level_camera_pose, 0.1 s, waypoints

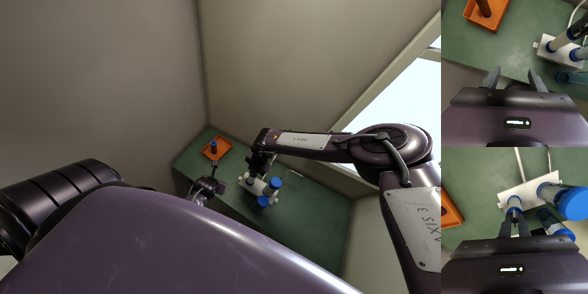R 169 688 319, 0 100 0, 66 0 -75, 14. L -14 677 264, 19 87 46, 93 -1 -37, 61. Base. Camera 851, 0 82 57, 100 0 0
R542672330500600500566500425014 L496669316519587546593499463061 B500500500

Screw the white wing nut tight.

R542672330500600499535499406001 L496669316519587546593500462061
